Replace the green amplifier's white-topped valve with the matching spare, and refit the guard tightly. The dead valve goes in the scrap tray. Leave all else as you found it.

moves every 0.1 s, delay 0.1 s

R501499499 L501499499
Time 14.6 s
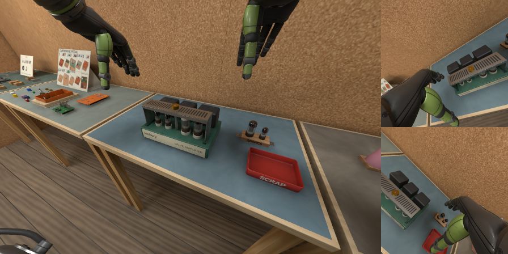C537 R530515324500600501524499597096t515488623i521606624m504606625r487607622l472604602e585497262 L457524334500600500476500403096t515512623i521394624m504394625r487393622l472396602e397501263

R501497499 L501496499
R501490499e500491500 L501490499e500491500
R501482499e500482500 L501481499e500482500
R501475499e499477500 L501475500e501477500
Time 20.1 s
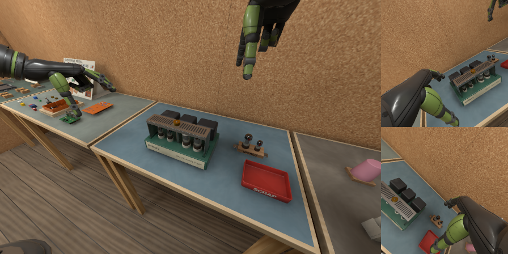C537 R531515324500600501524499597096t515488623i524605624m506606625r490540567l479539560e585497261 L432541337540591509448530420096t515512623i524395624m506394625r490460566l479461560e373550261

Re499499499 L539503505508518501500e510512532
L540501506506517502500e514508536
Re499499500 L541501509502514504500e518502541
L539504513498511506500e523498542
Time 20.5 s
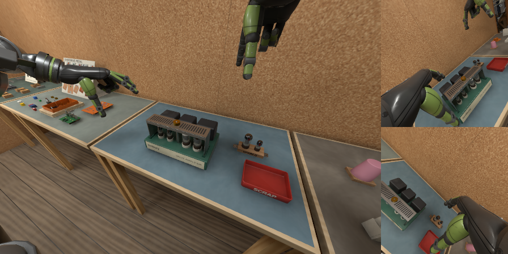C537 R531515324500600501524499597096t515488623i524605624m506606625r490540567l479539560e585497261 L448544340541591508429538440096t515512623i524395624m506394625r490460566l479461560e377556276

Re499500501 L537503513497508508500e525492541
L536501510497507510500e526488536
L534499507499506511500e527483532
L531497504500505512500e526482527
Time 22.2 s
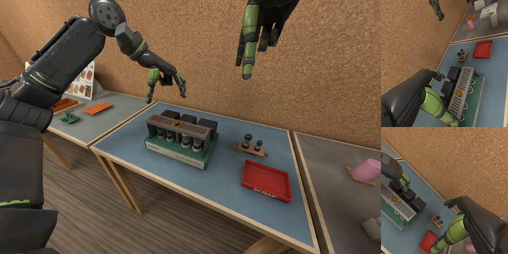C537 R530515324500600501524499597096t515488623i524605624m506606625r490540567l479539560e584497261 L481543348500600500410500456096t515512623i524395624m506394625r490460566l479461560e406538308

R513499493 L502503499500503500500
R517499492t500513501i500487500m500488500 L504507499500506500500t500487501i500513500m500512500
R517499492t500512500i500497500m500488500 L505510499500508500500t500488500i500510500m500512500
R512499494t500506500i500495500m500495500 L505512500500509500500t500487500i500510500m500512500
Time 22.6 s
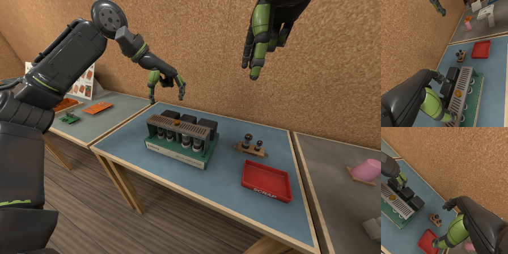C537 R534515322500600501524499597078t515499624i524590625m506595625r490540567l479539560e588498259 L482545348500600500408500461078t515501624i524410625m506406625r490460566l479461560e407539309

R505499496t500505500i500495500m500495500 L505514500500510500500t500489500i500505500m500511500
Rt500505500i500498500r500500499l500500499 L505514500500511500500t500496500i500504500m500505500
Rt501519499i499492500m500490499r500500497l500500498 L505514500500512500500i500501500m500501500
Rt500506500i500496500m500497500r500500499l500500499 L505514500500512500500t500492499i499506499m500504499r500500498l500500498
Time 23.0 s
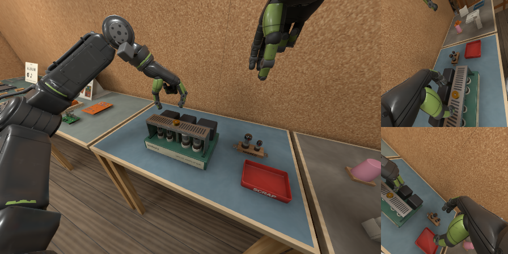C537 R537515321500600501524499597064t515507624i524586625m506587625r490540566l479539560e591498258 L484551348500600500403500475055t515488624i524418625m506419625r490460566l479461560e407543310

Rt500497500i501500500m501500500r500500501l500500501 L505515500500511501500t500498500i500501500m500501500r500500499l500500499
Ri501504500m500503500l500500501 L505515500500511501500t500491499i500505499m500505499l500500499
L505515500500511500500t500503500i500498500m500499500r500500501l500500501
L505513500500510500500
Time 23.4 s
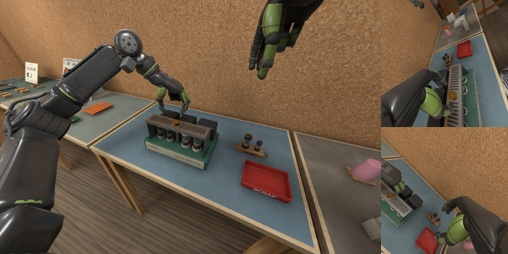C537 R537515321500600501524499597058t515511624i524584626m506584625r490540566l479539560e591498258 L486558349500600500400500492048t515484624i524422625m506421625r490460565l479461559e410546312

L504510500500508500500e503503502
L503508499500506500500
L502505499500504500500
L502502499500503500500
